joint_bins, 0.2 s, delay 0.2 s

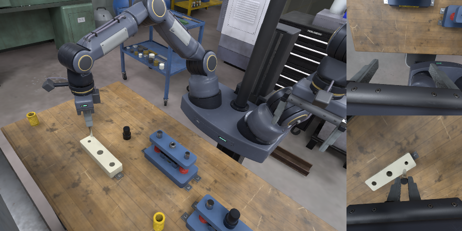R joints 0 45 6 62 -25 76 36, 599 -229 136, 0 0 -100, -43 -90 0, 14. L joints -22 -14 -12 105 -23 92 10, 293 288 290, 0 0 -100, 0 -100 0, 110. Torso joints 536. Base. Camera 806 317 636, -58 -50 -64, -71 70 9

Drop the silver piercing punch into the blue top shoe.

118 118 136 146 125 127 121 0 128 128 128 128 128 128 128 255 128 128 128 128
